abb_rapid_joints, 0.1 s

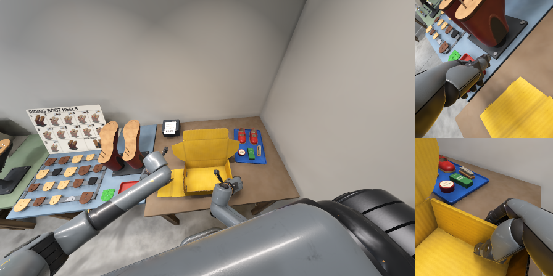R joints -22 12 -35 92 -46 -75 150, 369 -234 37, 46 1 -89, -7 -100 -5, 14, tips 17 31 124, 25 63 125, 6 61 124, -14 58 121. L joints 26 36 -63 100 21 -95 130, 471 140 107, -10 -21 -97, -39 -89 24, 0, tips 67 -95 79, 27 -81 105, 6 -85 111, -16 -79 105. Torso joints 837. Base. Head -17 52. Camera 122 -22 805, 59 -18 -78, -30 -95 0
T_ROB_R: MoveAbsJ [-22.1,11.8,-35.4,92.1,-46.0,-75.2,149.9], vmax, fine, tool0;
T_ROB_R: g_MoveTo 14.4;
T_ROB_R: Set_thumb [16.7,31.3,124.0];
T_ROB_R: Set_index [25.0,63.0,124.8];
T_ROB_R: Set_middle [5.6,61.2,124.2];
T_ROB_R: Set_ring [-13.6,58.2,120.9];
T_ROB_L: MoveAbsJ [25.8,35.8,-63.4,100.5,21.3,-95.4,130.1], vmax, fine, tool0;
T_ROB_L: g_MoveTo 0.0;
T_ROB_L: Set_thumb [66.6,-94.8,79.4];
T_ROB_L: Set_index [27.2,-81.0,104.9];
T_ROB_L: Set_middle [5.6,-84.8,110.8];
T_ROB_L: Set_ring [-15.8,-79.0,105.5];
Set_torso [836.7];
Set_base [0.0,0.0,0.0];
Set_head [-17.3,51.7];

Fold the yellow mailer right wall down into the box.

T_ROB_R: MoveAbsJ [-22.3,11.9,-35.3,93.0,-46.1,-75.6,149.4], vmax, fine, tool0;
T_ROB_R: g_MoveTo 43.2;
T_ROB_R: Set_thumb [16.7,13.3,123.0];
T_ROB_R: Set_index [26.9,81.0,123.8];
T_ROB_R: Set_middle [5.6,76.2,124.2];
T_ROB_R: Set_ring [-14.6,71.2,120.9];
T_ROB_L: Set_index [27.3,-80.6,104.5];
T_ROB_L: Set_middle [5.6,-84.6,110.8];
T_ROB_L: Set_ring [-16.0,-79.6,105.9];
Set_head [-17.1,51.6];
